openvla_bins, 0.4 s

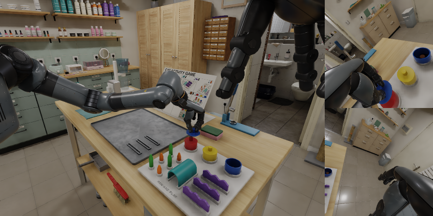R 133 -27 208, 1 93 37, 99 -6 11, 96, tips 17 -13 122, 29 106 123, 6 107 125, -18 107 121. L 126 84 693, 1 93 37, -90 17 -39, 6, tips 17 -34 123, 24 -57 125, 6 -57 124, -14 -43 56. Camera 1319, -1 -93 -38

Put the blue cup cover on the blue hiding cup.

128 128 128 128 128 128 255 128 128 128 128 128 128 128 128 128 128 128 128 178 140 77 128 134 130 0 128 128 128 128 128 128 128 128 128 128 128 128
